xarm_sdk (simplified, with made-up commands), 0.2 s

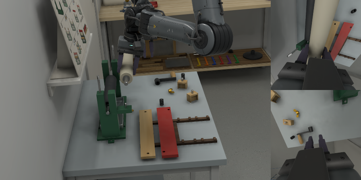R 187 -279 910, -1 17 -99, 100 0 0, 22. L 274 119 1016, 25 1 -97, -97 0 -25, 47. Base. Camera 195 1562 1648, 3 -89 -45, -100 1 -9
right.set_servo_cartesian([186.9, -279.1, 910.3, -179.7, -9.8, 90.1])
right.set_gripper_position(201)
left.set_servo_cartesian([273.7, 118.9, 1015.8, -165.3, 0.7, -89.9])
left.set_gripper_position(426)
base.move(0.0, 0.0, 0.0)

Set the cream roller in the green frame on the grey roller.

right.set_servo_cartesian([187.2, -278.8, 910.3, -179.7, -9.8, 90.2])
left.set_servo_cartesian([307.2, 99.1, 1045.7, -162.8, -0.3, -89.9])
left.set_gripper_position(336)
base.move(0.0, -0.1, 0.0)
